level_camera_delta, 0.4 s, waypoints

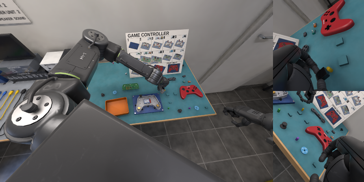R 444 446 116, 0 100 0, -36 0 93, 15, tips 14 20 91, 14 59 91, 5 37 63, -8 34 56, -17 33 50. L 174 527 341, 0 100 1, -85 1 -53, 5, tips 15 -26 90, 15 -51 92, 6 -37 56, -8 -35 50, -18 -34 45. Base. Head 29 59. Camera 568, 0 85 52, 100 0 0

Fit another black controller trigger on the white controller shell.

R500500500500500500501t500500500i500499500m500500500r500500500l500500500 L434501469499543500496t500498499i500502499m500500500r500500500l500500500 B500500500
